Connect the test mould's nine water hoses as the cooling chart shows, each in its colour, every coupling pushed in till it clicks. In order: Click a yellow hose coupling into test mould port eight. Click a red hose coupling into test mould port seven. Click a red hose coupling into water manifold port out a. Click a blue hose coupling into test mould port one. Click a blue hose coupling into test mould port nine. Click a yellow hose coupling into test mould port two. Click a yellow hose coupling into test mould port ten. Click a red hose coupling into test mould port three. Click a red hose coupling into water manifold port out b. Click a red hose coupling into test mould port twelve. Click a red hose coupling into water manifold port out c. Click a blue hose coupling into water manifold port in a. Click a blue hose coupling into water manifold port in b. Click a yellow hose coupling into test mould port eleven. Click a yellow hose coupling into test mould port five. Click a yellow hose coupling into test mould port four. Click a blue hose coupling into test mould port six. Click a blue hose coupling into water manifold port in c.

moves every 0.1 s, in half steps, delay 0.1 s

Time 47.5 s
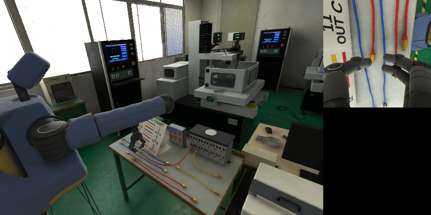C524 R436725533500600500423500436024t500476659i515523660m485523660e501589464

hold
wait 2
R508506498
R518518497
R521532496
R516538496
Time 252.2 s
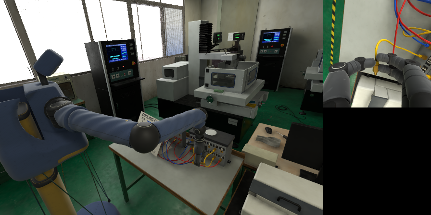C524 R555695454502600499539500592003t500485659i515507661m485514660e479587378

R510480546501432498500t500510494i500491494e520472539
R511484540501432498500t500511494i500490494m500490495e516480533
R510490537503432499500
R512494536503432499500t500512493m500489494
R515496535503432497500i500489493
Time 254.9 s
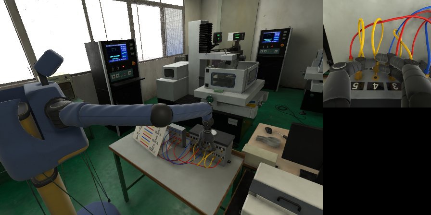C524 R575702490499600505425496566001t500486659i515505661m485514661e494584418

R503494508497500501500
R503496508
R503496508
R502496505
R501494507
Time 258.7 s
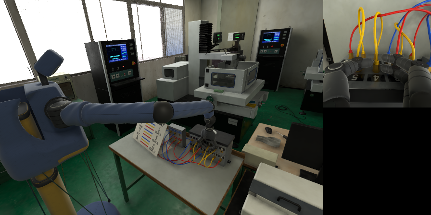C524 R579701494499600504425496566023t500476660i515521660m485522660e496584427

hold
R493498497
R482498486
R472492474t500500501
R464476469t500501501
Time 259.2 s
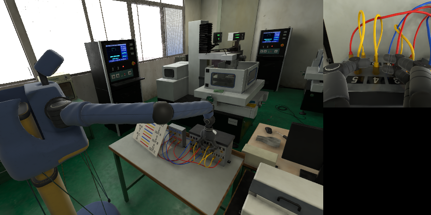C524 R578701493499600504425497566028t500473658i515523660m485523660e496584425

R458450477501500498500t500503500
R454422491498500495500
R450404513498500495500e491456472
R447406540496502498500e495430507
R448418564e501426538
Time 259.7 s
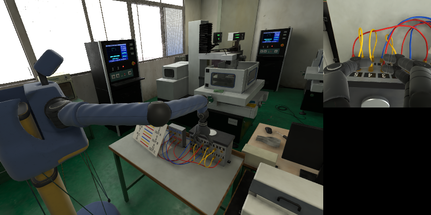C524 R568687489502600503425500566025t500475659i515523660m485523660e492578410

R449430580497500503500e507448558
R450442589496500505500e508450571
R448452593e507450578
R447456595498500504500e506462575
R443464595e507478573
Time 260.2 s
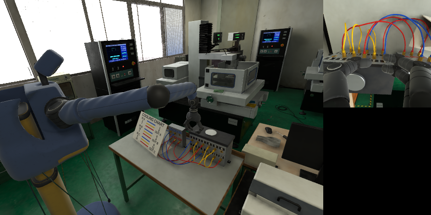C524 R554670512501600501425501567025t500475659i515523660m485523660e492561422

R441474599e505474579
R443482599e501470581
R442486601e501480581
R442490601
R443496599
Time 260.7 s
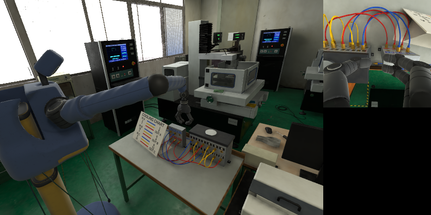C524 R539665538500600500425500566025t500475659i515523660m485523660e493552441

R443500599
R442500601e497504586
R442500601e494502589
R440500600e492506593
R441502599e490510587
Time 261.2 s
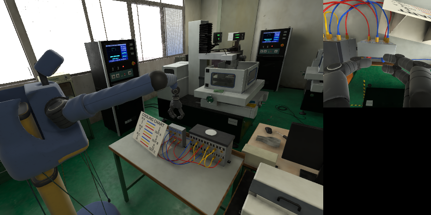C524 R525665564500600500425500567025t500475659i515523660m485523660e492552462

R439506598
R440510596
R438512597
R436516594e479518593
R435518594
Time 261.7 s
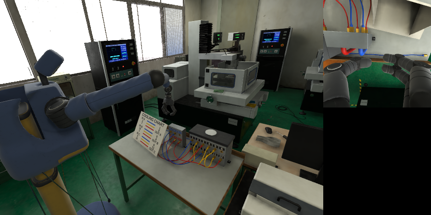C524 R510669590500600500425500566025t500475659i515523660m485523660e488555485

R433522593
R432526590
R433528588e466526588
R432532586
R432532586
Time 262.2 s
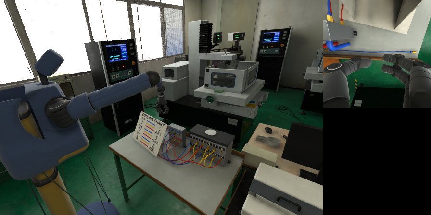C524 R493676614500600500425500566025t500475659i515523660m485523660e480560508

R431536583
R431538583
R431538583
R431540583e442540588
R432544579e434538589
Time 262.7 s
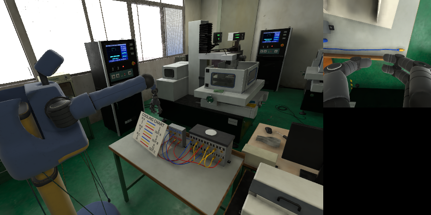C524 R475686637500600500425500567025t500475659i515523660m485523660e469569530

R434552576e435552583
R440562567e436560575
R448572554e441566564
R460572541
R473556527
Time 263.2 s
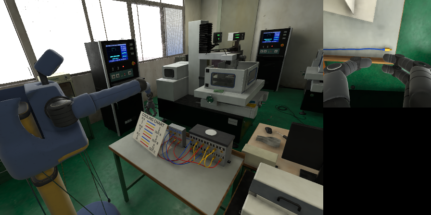C524 R460703654500600499425500566025t500475659i515523660m485523660e452581549

R481540513
R491514505
hold
hold
hold
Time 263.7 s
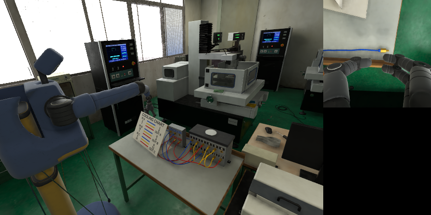C524 R457710657500600500425500566025t500475659i515523660m485523660e448588554

hold
hold
hold
R496500498
hold
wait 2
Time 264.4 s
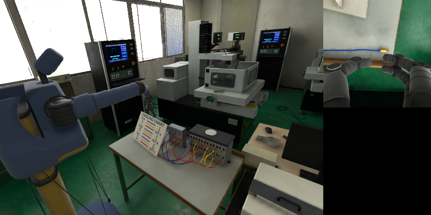C524 R457710657500600501425500566025t500475659i515523660m485523660e448588554

R496512498
R496528500
R494556499
R491574500
R491578500
R494566499
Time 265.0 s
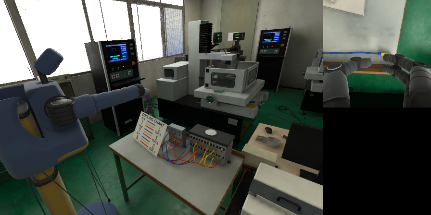C524 R457721657500600500425500566025t500475659i515523660m485523660e446596555

R496546498
R496528498
R496512498
hold
hold
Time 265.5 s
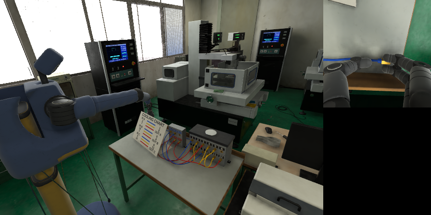C524 R457733658500600500425500566025t500475658i515523659m485523660e442604557

hold
R491500491i500500501
R485500485
R477498477t500501500
R475500473e516494489
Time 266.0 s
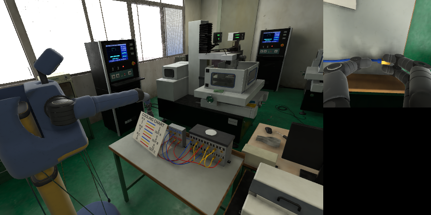C524 R455733656500600501425500566025t500475658i515523660m485523660e444603555

R474500471m500501501
R473500473
R476500474
R480496480
R490484489
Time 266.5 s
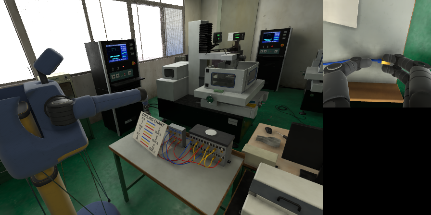C524 R449733650501600501425500566025t500476658i515523660m485523660e451601550

R495470498497496501500
R497468501499476502500
R496476500500456500500
R498484499500440500500m500500499
R498488499500432500500
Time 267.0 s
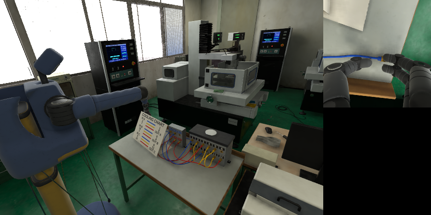C524 R448728648500600500415500553025t500476658i515523660m485523661e453596549

R498494499500430500500e485474515
R498494499500430500500
R498492499500430500500
R498494499501430498500
R500494500501430498500e491492511
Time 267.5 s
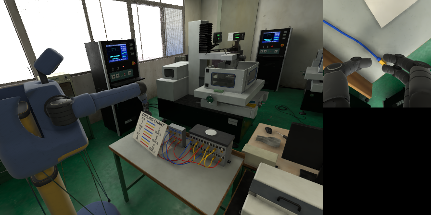C524 R448726648500600500400500492025t500476658i515523660m485523660e451587551

R498494499500430500500e496510505
R500492500500430500500e498510504
R500494500500430500500e494508504
R497498501500430500500e492508508
R501492503501434498500e495504507
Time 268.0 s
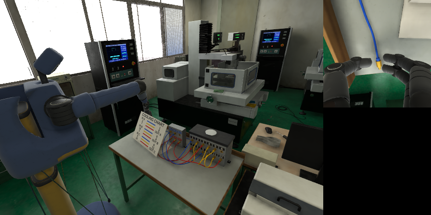C524 R449726648500600500425500434025t500476658i515523660m485523660e450585552

R499496502501458498500e495508507
R496498498500484500500
hold
R498496499
hold
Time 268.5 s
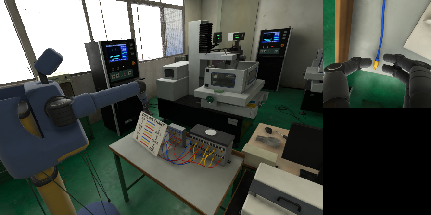C524 R449725649500600500450500413025t500476658i515523660m485523660e450585552

hold
R493508501500508500500
R488520501500518500500
R487532501498522499500
R489534500500520500500
R493528501501512498500
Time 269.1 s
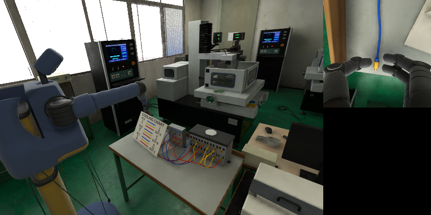C524 R448729649500600500441500419025t500476658i515523660m485523660e449589552

R498518499
R496508500
R498500499500500500500
hold
hold
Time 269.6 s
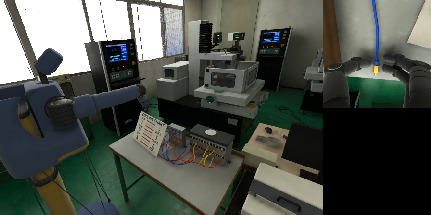C524 R447734649500600500437500422025t500476658i515523660m485523660e449593553

Rt500504500i500495499m500496500
hold
Rt500504500i500495500m500496500
Rt500503500i500495500m500495500
Rt500503500i500495500
Rt500503500i500495500m500496500
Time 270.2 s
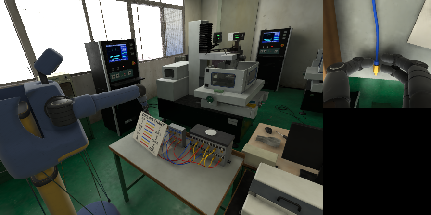C524 R447734649500600500437500422015t500480659i515518660m485519660e449593553

Rt500503500i500495500m500495500
Rt500504500i500495500
Rt500501500i500495500m500500501
Rt500499500i500495500m500501500
Rt500503498i500498499m500497499
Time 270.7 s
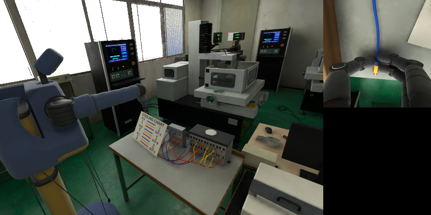C524 R447734649500600500437500422006t500484659i515510660m485514660e449593553

Rm500496498
hold
R497486501i500499499
R497470501
R500448500t500503499i500498499
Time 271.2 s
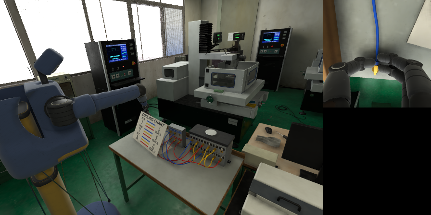C524 R447733649500600500437500422004t500484658i515509660m485514660e449593553

R501430498t500504498m500496499
R503408499
R504394502t500505497i500497498m500495498
R510388502i500496498m500494497e504430491
R517390501t500506497
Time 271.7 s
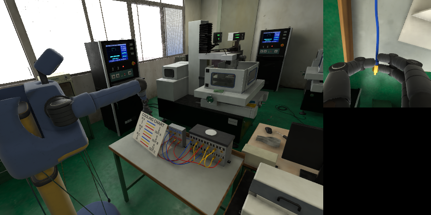C524 R449713649500600501437501422004t500485658i515509660m485514660e452579549

R522390499500502500500i500496498
R525390498500504500500t500507497i500496498m500493497
R527390499500506500500t500508496i500495498
R527390499498508499500i500495497m500492496
R524390500500508500500t500509495i500494497m500491496
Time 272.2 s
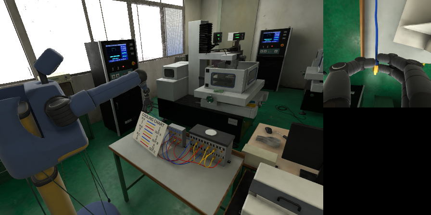C524 R455685649501600502435502424003t500485659i515508660m485514661e455561544

R525390498501508498500e491442490
R527392494501510498500e490442489
R527390494501510498500t500510494i500493496m500489495
R527392492501510498500
R526392492502508496500
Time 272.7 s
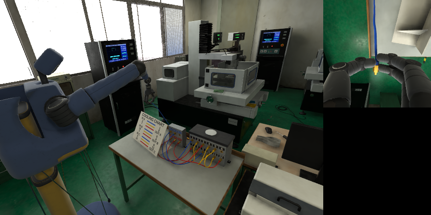C524 R463657648502600503429503430002t500486659i515507660m485514661e455544538

R525392489502508496500t500512493i500493496m500488494e487446485
R525392487503510497500e477428483
R527392483504510495500t500513492i500492495e480430476
R525390483507510494500i500491495m500487493e490442469
R526390481509510495500e499450462
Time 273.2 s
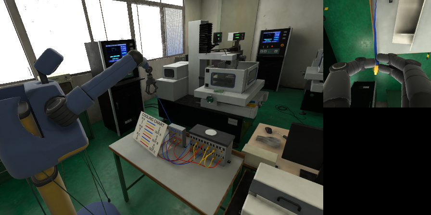C524 R470629645505600506423508436002t500486659i515507660m485514661e452526531

R525394478510512493500t500514491i500491494m500486492e500452456
R526394476512512492500e504454451
R524394476513512490500t500515490i500490493m500485492e506456448
R525392474513510490500e505456445
R523394473513510490500e501458444
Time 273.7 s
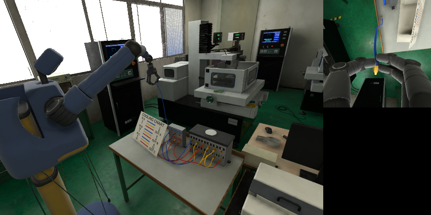C524 R478601639512598516418519446002t500486659i515506660m485514661e453511516

R524396471516510489500e501460444
R524396469516512489500e501462444
R525396467513510490500
R526396466513510490500
R528398462513510490500
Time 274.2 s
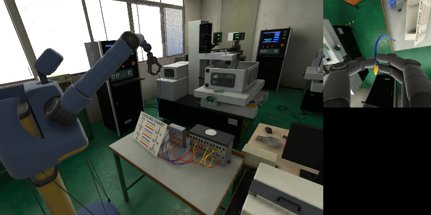C524 R486573632523593527416533457002t500486659i515506660m485514661e454499499

R529400460514508493500
R529400458514508493500e499472443
R527402457514508493500e497472442
R526400455515508491500e501478439
R527402453517506492500e505484434
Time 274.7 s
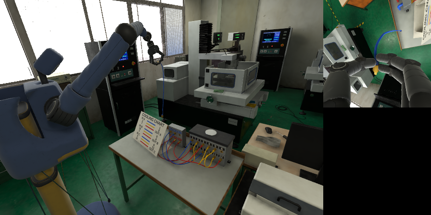C524 R495548621531587537415543469002t500486659i515506660m485514661e453490483

R530404452516506494500e506490433
R530406452516504494500e505490434
R527410453517504492500e504492436
R524416456517504492500e505494439
R517434466513502495500e505500454
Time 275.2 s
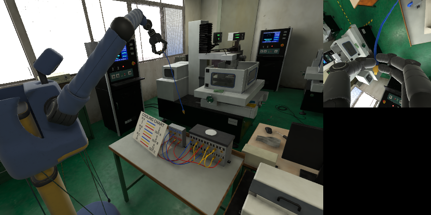C524 R504523609538579548417552481002t500486659i515506660m485514661e454486464

R510454478508502497500
R504476491
R497490501501500498500
R495496502
hold
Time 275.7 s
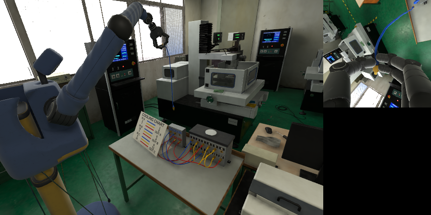C524 R508513603541575553418555485002t500486659i515506660m485514661e453485458

hold
hold
R494496499
R493496501
hold
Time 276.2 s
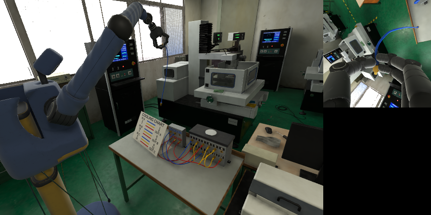C524 R508513603541574553418555485002t500486659i515506660m485514661e453485457

hold
hold
hold
hold
hold
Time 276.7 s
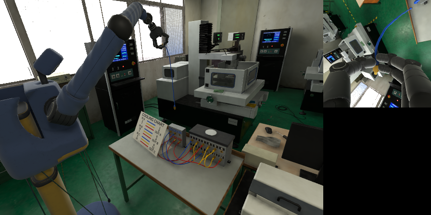C524 R508513603541574553418555485002t500486659i515506660m485514661e453485457

hold
hold
hold
hold
hold
